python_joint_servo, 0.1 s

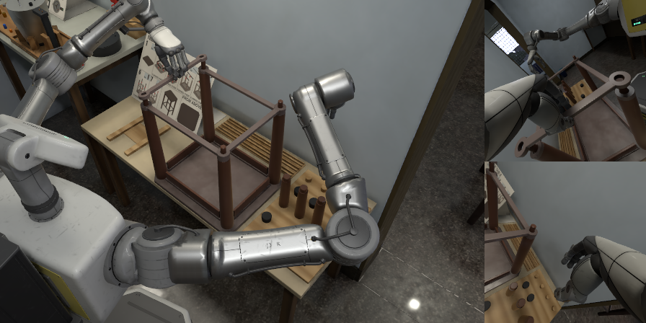R joints 64 81 -40 106 82 -76 30, 665 -400 420, 0 0 -100, 98 20 0, 52, tips 13 16 134, 25 85 135, 7 85 135, -11 85 132. L joints 83 41 -42 62 123 -96 -59, 698 110 407, -8 -20 -98, 30 93 -21, 13, tips 16 -33 134, 24 -62 136, 6 -62 135, -11 -61 131. Torso joints 517. Base. Camera -223 -573 1218, 61 29 -74, 43 -90 0
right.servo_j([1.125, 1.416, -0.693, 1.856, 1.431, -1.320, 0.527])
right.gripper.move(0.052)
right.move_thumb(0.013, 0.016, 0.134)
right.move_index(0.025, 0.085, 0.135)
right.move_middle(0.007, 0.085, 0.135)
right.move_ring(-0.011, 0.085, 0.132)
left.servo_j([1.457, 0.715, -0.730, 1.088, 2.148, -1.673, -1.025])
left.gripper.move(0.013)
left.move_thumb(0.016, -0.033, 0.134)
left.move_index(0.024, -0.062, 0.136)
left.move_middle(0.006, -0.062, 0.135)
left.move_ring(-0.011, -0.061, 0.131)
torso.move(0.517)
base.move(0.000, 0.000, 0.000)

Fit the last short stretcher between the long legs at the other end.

right.move_index(0.025, 0.084, 0.135)
right.move_middle(0.006, 0.086, 0.135)
right.move_ring(-0.011, 0.085, 0.131)
left.servo_j([1.466, 0.708, -0.740, 1.087, 2.137, -1.677, -1.016])
left.gripper.move(0.000)
left.move_thumb(0.018, -0.059, 0.124)
left.move_index(0.023, -0.046, 0.129)
left.move_middle(0.006, -0.058, 0.134)
left.move_ring(-0.011, -0.056, 0.129)
